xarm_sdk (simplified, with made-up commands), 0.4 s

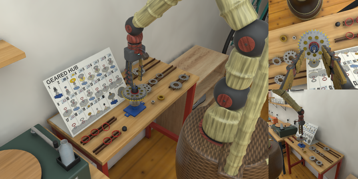R 480 -134 196, 0 0 -100, 46 89 0, 51. Base. Camera 55 821 919, 33 -73 -60, -91 -41 -1
arm.set_servo_cartesian([480.0, -133.8, 196.3, -180.0, -0.2, 152.3])
arm.set_gripper_position(329)
base.move(0.0, 0.0, 0.0)

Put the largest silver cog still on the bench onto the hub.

arm.set_servo_cartesian([486.1, -177.7, 205.8, -179.7, -0.4, 164.1])
arm.set_gripper_position(619)
